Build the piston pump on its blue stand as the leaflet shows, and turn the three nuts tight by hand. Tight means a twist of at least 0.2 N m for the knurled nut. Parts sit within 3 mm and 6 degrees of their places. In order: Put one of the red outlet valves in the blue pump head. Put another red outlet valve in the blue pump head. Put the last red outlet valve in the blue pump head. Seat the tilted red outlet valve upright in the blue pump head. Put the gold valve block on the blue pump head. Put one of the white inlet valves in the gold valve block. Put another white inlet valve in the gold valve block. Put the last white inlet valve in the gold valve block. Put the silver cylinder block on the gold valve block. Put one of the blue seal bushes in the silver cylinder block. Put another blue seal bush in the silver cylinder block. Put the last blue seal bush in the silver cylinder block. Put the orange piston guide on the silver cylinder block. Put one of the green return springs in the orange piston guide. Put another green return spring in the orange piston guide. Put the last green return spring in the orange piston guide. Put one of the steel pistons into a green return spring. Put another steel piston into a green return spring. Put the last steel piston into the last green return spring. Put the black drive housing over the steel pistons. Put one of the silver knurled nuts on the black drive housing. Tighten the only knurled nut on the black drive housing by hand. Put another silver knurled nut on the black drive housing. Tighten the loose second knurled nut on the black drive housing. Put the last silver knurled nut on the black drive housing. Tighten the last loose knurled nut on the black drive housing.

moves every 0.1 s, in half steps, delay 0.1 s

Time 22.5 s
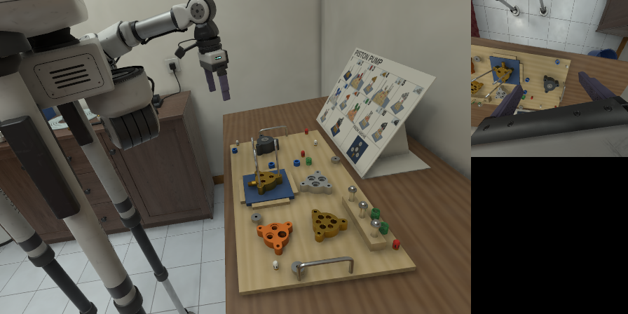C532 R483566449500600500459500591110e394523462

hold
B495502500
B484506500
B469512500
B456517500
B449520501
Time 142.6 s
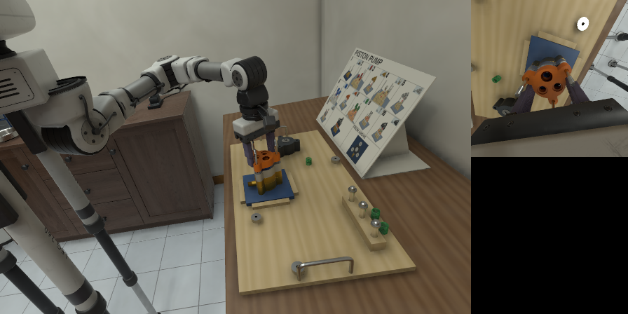C532 R508601401501600500416501446059e445547467

hold
hold
R500510500
R500504500500500500500
R500502500
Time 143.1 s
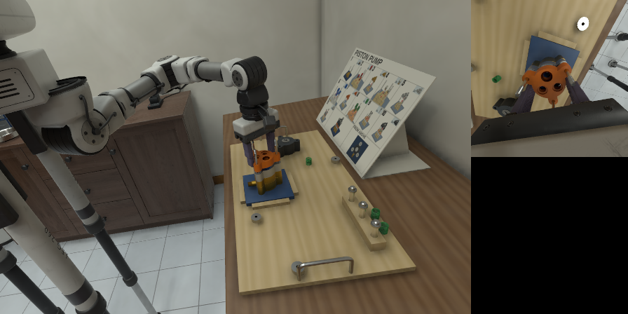C532 R508601401501600500416501446059e445547467

hold
hold
R500502498
R502502498
R502502500
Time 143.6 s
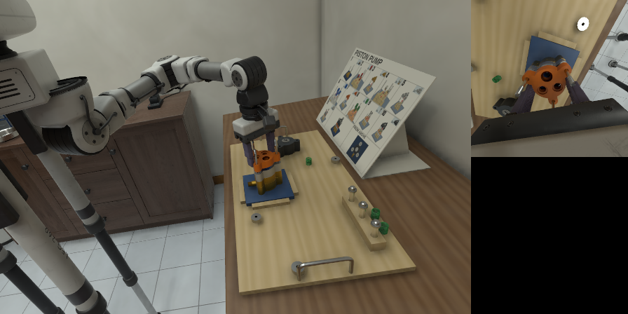C532 R508601401501600500416501446059e445547468

R502502502
R499502504
R498502502
R496502499
hold
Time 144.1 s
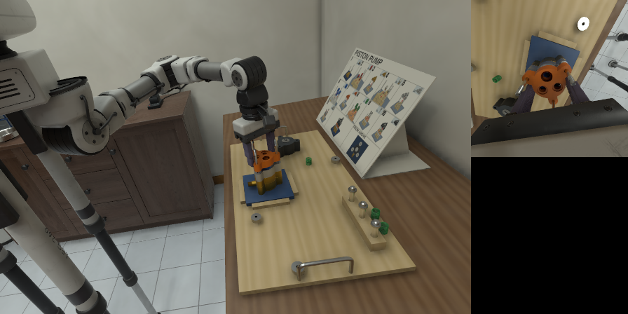C532 R508601401502600500416501446059e445547468

R498502498
hold
R501502496
R502502498
hold
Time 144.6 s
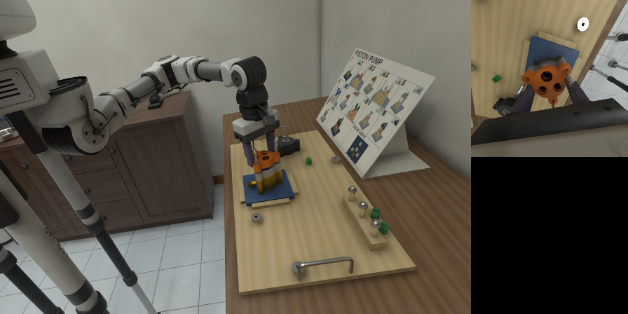C532 R508601401501600500416501446059e445547468

hold
R500502500
hold
hold
R500510502500500502500
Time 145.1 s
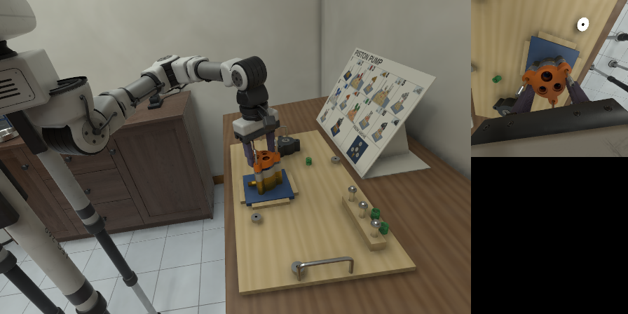C532 R508601401501600500416501446059e445547467

R500516502
hold
R500516500499500504500
hold
hold
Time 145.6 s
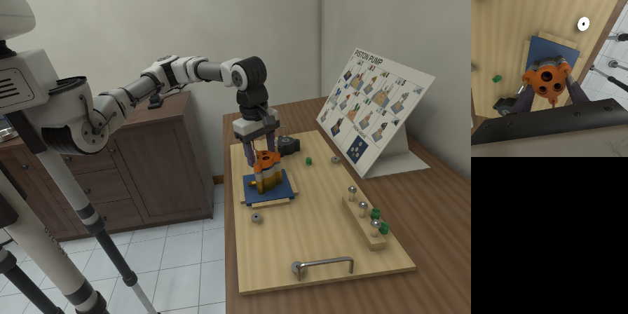C532 R508601401501600500416501446059e445547468

R500512500500500498500
R500510500501500496500
R500508500502500498500
R500508498505500505500
R500508498505500507500
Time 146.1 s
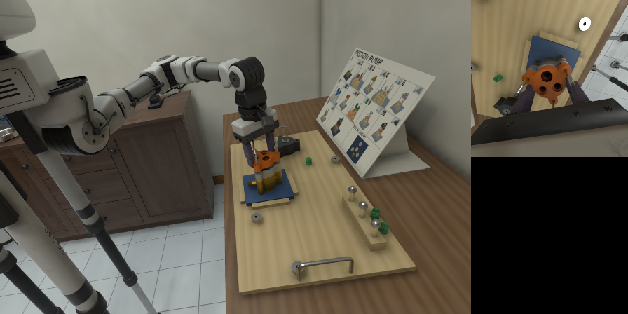C532 R508601401504600501416504446059e444547468

R500508500501500508500
R500508502497500508500
R500508500495500507500
R500508500494500503500
R498508498494500499500
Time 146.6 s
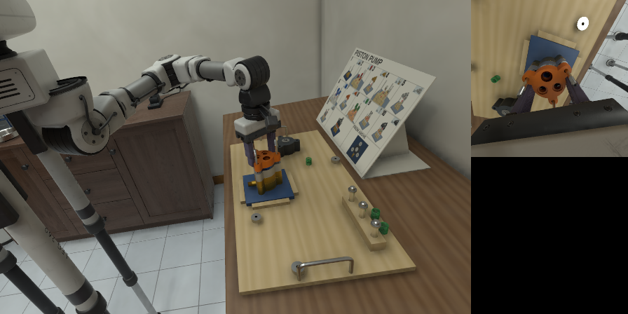C532 R508601401498600500416499446059e446547467

R498508500497500496500
R500508500499500494500
R500508500502500496500
R500508500506500499500
R500508500506500503500
